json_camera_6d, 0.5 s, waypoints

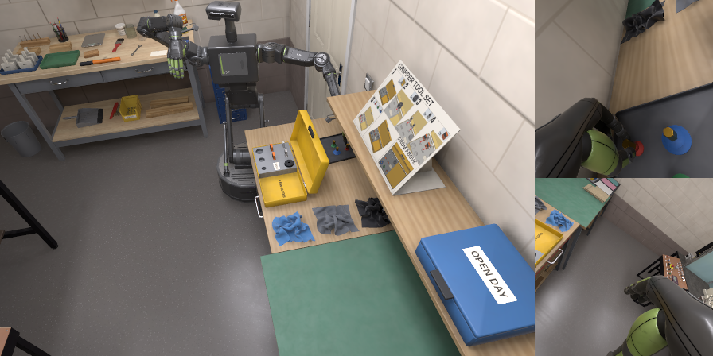R -423 -544 1763, 6 68 73, 0 73 -68, 96, tips 15 -12 123, 21 106 124, 4 106 125, -13 107 122, -28 104 102. L 458 -190 1998, 6 69 73, -60 -56 57, 1, tips 15 -34 124, 16 -56 125, 7 -44 67, -10 -40 59, -21 -39 53. Base. Camera 1397, -6 -68 -73
{"right": {"position": [-0.423, -0.544, 1.763], "rotation": [0.998, -0.037, -0.043, -0.002, 0.733, -0.681], "gripper": 0.096, "thumb": [0.015, -0.012, 0.123], "index": [0.021, 0.106, 0.124], "middle": [0.004, 0.106, 0.125], "ring": [-0.013, 0.107, 0.122], "little": [-0.028, 0.104, 0.102]}, "left": {"position": [0.458, -0.190, 1.998], "rotation": [-0.795, 0.471, -0.382, -0.604, -0.555, 0.572], "gripper": 0.001, "thumb": [0.015, -0.034, 0.124], "index": [0.016, -0.056, 0.125], "middle": [0.007, -0.044, 0.067], "ring": [-0.010, -0.040, 0.059], "little": [-0.021, -0.039, 0.053]}, "base": [0.000, 0.000, 0.000]}

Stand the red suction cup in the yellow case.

{"right": {"position": [-0.423, -0.544, 1.763], "rotation": [0.998, -0.037, -0.043, -0.002, 0.733, -0.680], "gripper": 0.096, "thumb": [0.015, -0.012, 0.123], "index": [0.021, 0.106, 0.124], "middle": [0.004, 0.106, 0.125], "ring": [-0.013, 0.107, 0.122], "little": [-0.028, 0.104, 0.102]}, "left": {"position": [0.456, -0.203, 1.986], "rotation": [-0.795, 0.471, -0.382, -0.604, -0.555, 0.572], "gripper": 0.000, "thumb": [0.016, -0.047, 0.120], "index": [0.018, -0.044, 0.120], "middle": [0.007, -0.045, 0.063], "ring": [-0.010, -0.041, 0.056], "little": [-0.021, -0.041, 0.051]}, "base": [0.000, 0.000, 0.000]}
